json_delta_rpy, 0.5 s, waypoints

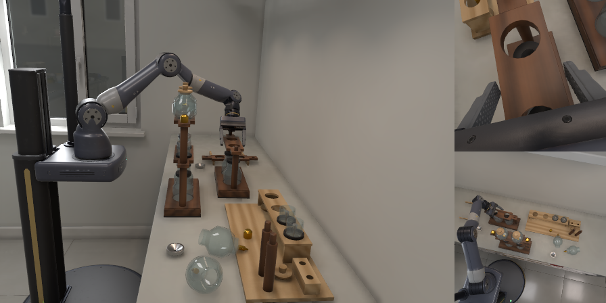R 638 41 1013, -2 -64 -77, -100 2 1, 85. Base. Camera 434 -1408 1399, 12 95 -28, 99 -11 5

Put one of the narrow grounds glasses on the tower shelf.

{"arm": {"position": {"x": 2.8, "y": 16.0, "z": 39.4}, "rotation": {"roll": -0.1, "pitch": 0.0, "yaw": 2.2}}}
